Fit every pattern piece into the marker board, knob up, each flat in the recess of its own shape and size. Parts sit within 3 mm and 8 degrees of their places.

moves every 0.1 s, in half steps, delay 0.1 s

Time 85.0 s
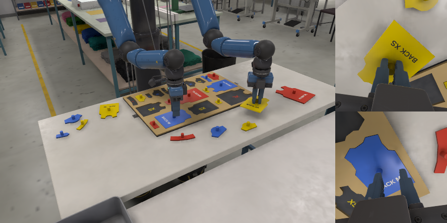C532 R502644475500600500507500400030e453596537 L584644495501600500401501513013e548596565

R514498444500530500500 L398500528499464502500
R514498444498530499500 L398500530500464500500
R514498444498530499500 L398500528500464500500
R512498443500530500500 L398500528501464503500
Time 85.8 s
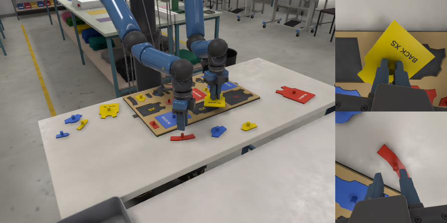C532 R508645452499600500466500406030e463579517 L544644506500600500407500464013e531605583

R501516492 L484500505
L496498501
L500498500501500503500
R500500500
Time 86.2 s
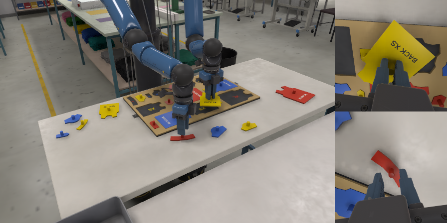C532 R508647451500600500463500407030e463578516 L541644507500600500408500462013e531605583

L500500500500500500500
hold
hold
hold
R502510501
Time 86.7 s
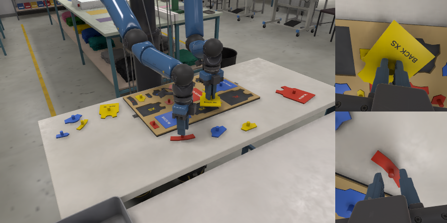C532 R508647451500600500463500407030e463578516 L541644507500600500408500462013e531605583

R502522501
R501526503
R500522500
R500516500
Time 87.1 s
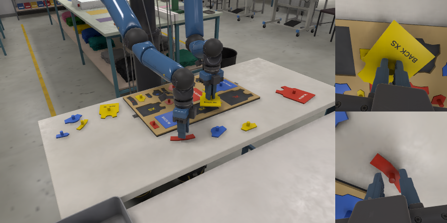C532 R508653451500600500463500407030e464576515 L541644507500600500408500462013e531605583

R500510500
hold
hold
R499498502500500500470
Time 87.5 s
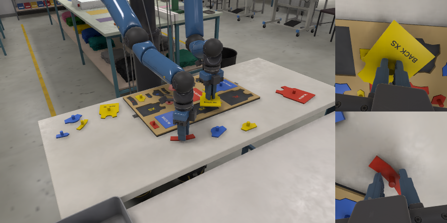C532 R509654451500600500463500407030e465576515 L541644507500600500408500462013e531605583

hold
R500500500
hold
hold
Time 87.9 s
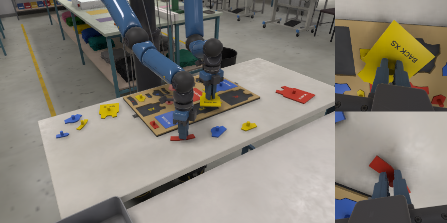C532 R509654451500600500463500407011e465576515 L541644507500600500408500462013e531605583

hold
R500496500
R500476500 L498498499500496500500
R497456501 L498498499500490500500
R493452508500496500500 L496498499500480500500
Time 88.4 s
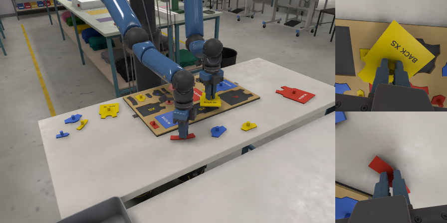C532 R509650451500600499463499407011e464577516 L541644506500600500409500459013e531605583

R489460515500490500500 L496498499500472500500
R481476525502482501500 L494498498500468500500
R474492534502474501500 L494500498500464500500
R468500542500468500500 L494500498500462500500
